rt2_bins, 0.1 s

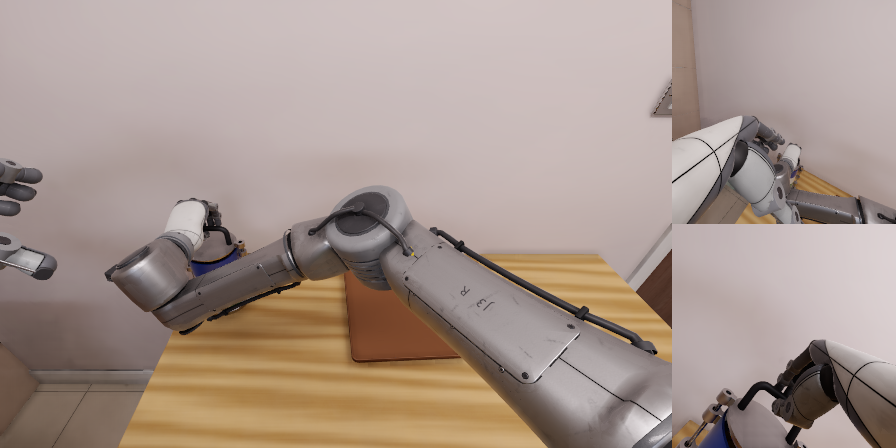R 706 250 225, 67 -7 -74, 74 -3 68, 7, tips 16 38 134, 25 60 136, 6 61 135, -11 61 131. L 358 227 503, 49 -56 -67, -78 -63 -4, 104, tips 9 10 133, 25 -112 135, 7 -113 135, -11 -113 131. Camera 142 -1 643, 80 -5 -60, -6 -100 0

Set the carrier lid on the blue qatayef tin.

0 128 128 127 128 128 128 255 128 128 128 128 128 128 128 128 128 128 128 128 128 128 128 128 128 128 0 128 128 128 128 128 128 128 128 128 128 128 128
